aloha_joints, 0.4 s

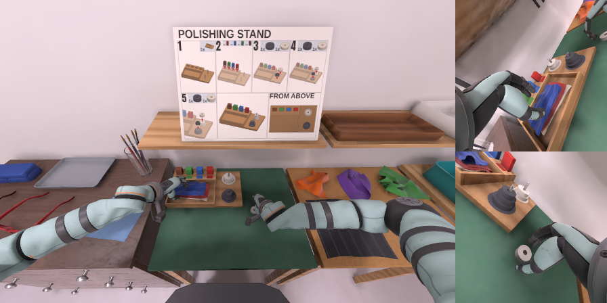R joints 56 48 -86 114 34 -80 123, 433 -117 20, 3 9 -100, 100 0 3, 46, tips 13 10 104, 17 69 105, 3 69 105. L joints 28 62 -43 123 40 -51 55, 458 180 118, 22 -13 -97, -84 48 -26, 36, tips 13 -15 105, 18 -63 105, 3 -64 105. Torso joints 251. Base. Head 0 37. Camera 141 0 641, 72 0 -69, 0 -100 0
[0.487, 1.078, -0.746, 2.150, 0.702, -0.894, 0.953, 0.45, 0.013, -0.015, 0.105, 0.018, -0.063, 0.105, 0.003, -0.064, 0.105, 0.972, 0.837, -1.493, 1.983, 0.597, -1.397, 2.147, 0.57, 0.013, 0.010, 0.104, 0.017, 0.069, 0.105, 0.003, 0.069, 0.105, 0.251, 0.000, 0.000, 0.000, -0.002, 0.650]

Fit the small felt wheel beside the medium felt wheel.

[0.487, 1.077, -0.746, 2.148, 0.701, -0.893, 0.952, 0.45, 0.013, -0.014, 0.105, 0.018, -0.064, 0.105, 0.003, -0.064, 0.105, 0.977, 0.829, -1.517, 1.961, 0.578, -1.376, 2.159, 0.57, 0.013, 0.010, 0.104, 0.017, 0.068, 0.105, 0.003, 0.068, 0.105, 0.252, 0.000, 0.000, 0.000, -0.002, 0.650]
